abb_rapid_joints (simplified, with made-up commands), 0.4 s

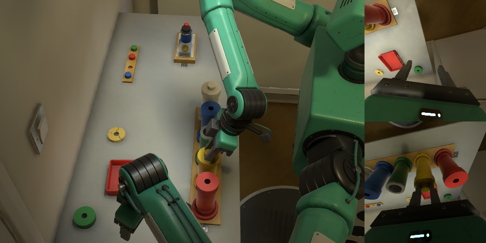R joints 114 -4 -96 118 -92 80 -67, 357 137 163, 35 6 -93, -18 98 0, 22. L joints 120 79 -105 121 98 -91 28, 474 399 210, 17 -4 -99, 25 97 0, 71. Torso joints 543. Camera 267 815 1085, 15 -63 -76, -97 -24 1
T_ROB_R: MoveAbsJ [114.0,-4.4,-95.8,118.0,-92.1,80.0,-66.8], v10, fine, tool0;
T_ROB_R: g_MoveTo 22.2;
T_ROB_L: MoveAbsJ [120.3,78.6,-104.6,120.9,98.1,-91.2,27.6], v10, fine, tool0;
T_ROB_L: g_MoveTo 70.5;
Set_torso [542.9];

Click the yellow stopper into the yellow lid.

T_ROB_R: MoveAbsJ [115.4,-3.5,-93.2,117.6,-89.0,81.4,-68.4], v60, fine, tool0;
T_ROB_R: g_MoveTo 14.1;
T_ROB_L: MoveAbsJ [120.5,78.7,-104.5,121.1,98.3,-91.4,27.7], v10, fine, tool0;
